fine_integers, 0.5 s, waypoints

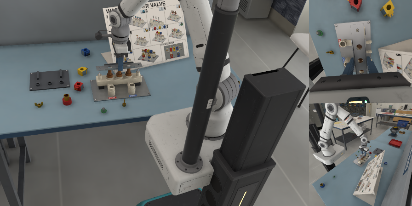R 488 204 110, 0 0 -100, 99 -12 0, 36. Base. Camera -607 564 893, 68 -34 -65, -38 -92 9
48806,20434,10997,-23535,-20802,-72,3607,0,0,0

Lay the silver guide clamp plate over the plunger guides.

48975,20418,10227,-23640,-20698,26,0,-103,1,-1
